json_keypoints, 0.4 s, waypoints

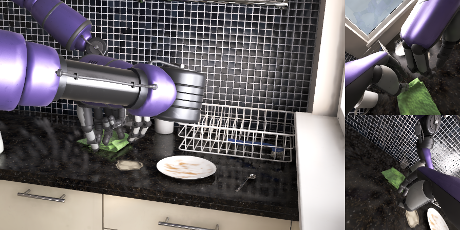R 608 283 66, 14 11 -98, 76 63 18, 23, tips 26 57 218, 41 106 219, 11 106 219, -17 71 115, -37 69 105. L 746 337 55, 0 0 -100, -55 84 0, 23, tips 26 -58 218, 42 -106 219, 11 -106 219, -17 -70 116, -38 -68 104. Camera -12 -1170 614, 52 81 -27, 85 -53 4
{"right": {"points": [592.1, 269.4, 184.2, 592.3, 269.5, 62.3, 624.5, 296.4, 69.9], "thumb": [25.9, 57.4, 217.7], "index": [41.3, 106.1, 219.5], "middle": [11.2, 106.5, 219.4], "ring": [-17.1, 70.5, 115.3], "little": [-37.3, 68.6, 104.7]}, "left": {"points": [746.5, 337.2, 174.8, 734.4, 354.5, 54.8, 757.6, 318.9, 54.8], "thumb": [26.3, -57.6, 217.6], "index": [41.5, -106.2, 219.3], "middle": [10.8, -106.4, 219.2], "ring": [-17.2, -70.3, 115.6], "little": [-37.5, -68.2, 104.5]}}

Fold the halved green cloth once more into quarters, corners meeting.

{"right": {"points": [591.5, 269.5, 184.2, 591.5, 269.5, 62.3, 624.1, 296.7, 69.9], "thumb": [26.1, 57.3, 217.5], "index": [41.3, 106.7, 219.4], "middle": [11.1, 106.6, 218.9], "ring": [-17.2, 70.6, 115.1], "little": [-36.9, 68.6, 104.7]}, "left": {"points": [744.4, 339.4, 209.7, 732.5, 356.6, 89.7, 755.6, 321.2, 89.8], "thumb": [26.4, -57.4, 217.3], "index": [41.7, -106.4, 219.4], "middle": [10.8, -106.6, 219.0], "ring": [-17.4, -70.5, 116.2], "little": [-36.9, -68.4, 104.3]}}
